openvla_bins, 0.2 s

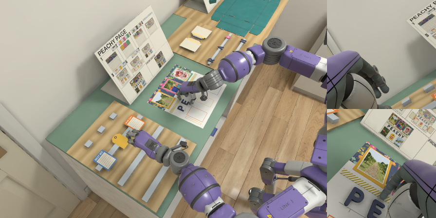R 108 -41 1161, -1 58 82, -87 -41 28, 26, tips 15 19 125, 15 76 125, 7 43 69, -10 41 61. L -116 121 943, -60 10 79, 60 71 37, 20, tips 15 -30 125, 24 -65 125, 6 -65 125, -10 -40 66. Base. Camera 947, 0 -57 -82

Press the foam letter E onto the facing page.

128 128 128 128 128 128 72 128 128 128 128 128 128 128 128 129 128 128 130 128 128 128 128 128 128 54 128 128 128 128 128 128 128 128 128 128 128 128 128 128 128
